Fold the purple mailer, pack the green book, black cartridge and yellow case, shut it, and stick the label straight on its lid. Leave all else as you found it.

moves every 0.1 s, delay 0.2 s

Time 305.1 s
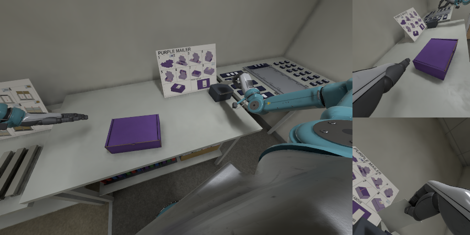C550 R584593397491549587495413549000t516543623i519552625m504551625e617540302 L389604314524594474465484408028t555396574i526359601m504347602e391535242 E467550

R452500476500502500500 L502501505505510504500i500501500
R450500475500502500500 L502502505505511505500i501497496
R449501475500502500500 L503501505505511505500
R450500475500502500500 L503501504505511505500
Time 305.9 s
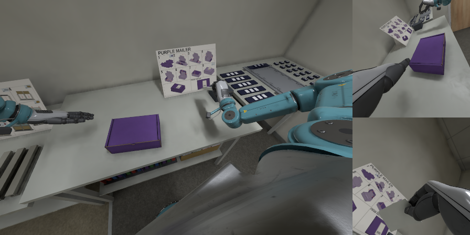C550 R546593378496549587498413549000t516543623i519552625m504551625e607548314 L390605318506598483442490419028t555396574i527359601m504347602e392536244 E467550

R450500476 L502502504505511505500i500497496
R450500475500502500500 L503501504505511505500
R450500474 L503501504505510505500
R449500474500501500500e454535509 L502501504505510505500
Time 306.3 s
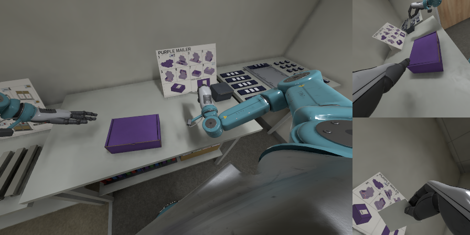C550 R526593367498549587499413549000t515543623i519552625m504551625e591557324 L391606320497599490431491428028t555396574i526360601m504347602e393536244 E467550

R449500475500502500500e459546497 L502501504505510505500
R450500475e460554486 L503501504505511504500i500501500
R451500475500502500500t498524488i501482491e458553480 L503502504505511504500i500497496
R451500475500502500500e454545478 L502502504505511505500
